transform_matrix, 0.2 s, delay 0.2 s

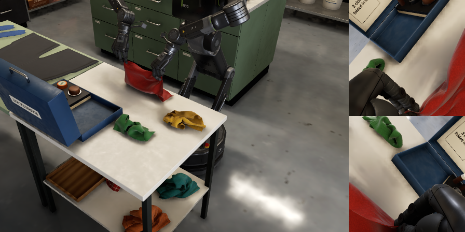R 475 -140 150, -8 -2 -100, 93 35 -8, 0, tips 18 46 124, 26 50 126, 6 43 124, -10 43 56, -22 42 51. L 462 79 127, -7 2 -100, -94 34 7, 0, tips 15 -39 125, 25 -50 126, 6 -48 125, -10 -43 56, -22 -42 51. Base. Camera 1643 998 1044, -65 -45 -61, -59 81 3
right matrix: -0.348 0.934 -0.078 0.475 0.938 0.347 -0.020 -0.140 0.008 -0.080 -0.997 0.150; gripper: 0.000; thumb: 0.018 0.046 0.124; index: 0.026 0.050 0.126; middle: 0.006 0.043 0.124; ring: -0.010 0.043 0.056; little: -0.022 0.042 0.051
left matrix: -0.343 -0.937 -0.071 0.462 -0.939 0.342 0.024 0.079 0.002 0.074 -0.997 0.127; gripper: 0.000; thumb: 0.015 -0.039 0.125; index: 0.025 -0.050 0.126; middle: 0.006 -0.048 0.125; ring: -0.010 -0.043 0.056; little: -0.022 -0.042 0.051
base: 0.000 0.000 0.000

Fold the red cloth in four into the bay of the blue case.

right matrix: -0.349 0.930 -0.117 0.523 0.937 0.346 -0.039 -0.143 0.004 -0.123 -0.992 0.105; thumb: 0.022 0.084 0.099; index: 0.017 0.027 0.115; middle: 0.003 0.028 0.112; ring: -0.011 0.043 0.056; little: -0.021 0.041 0.051
left matrix: -0.342 -0.933 -0.111 0.503 -0.940 0.340 0.042 0.077 -0.001 0.119 -0.993 0.087; thumb: 0.021 -0.082 0.100; index: 0.016 -0.028 0.114; middle: 0.004 -0.030 0.112; ring: -0.010 -0.042 0.056; little: -0.021 -0.041 0.052
